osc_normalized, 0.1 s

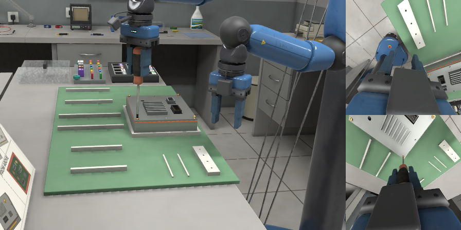R 606 116 1060, 0 0 -100, -73 68 0, 30. L 399 270 968, 0 0 -100, 76 -65 0, 50. Base. Camera 761 1238 1342, -21 -92 -34, -98 20 5

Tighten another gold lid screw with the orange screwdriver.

[-0.003, 0.001, 0.025, 0.005, 0.000, 0.054, 0.99, 0.000, 0.000, 0.000, 0.000, 0.000, 0.000, -0.07, 0.000, 0.000, 0.000]
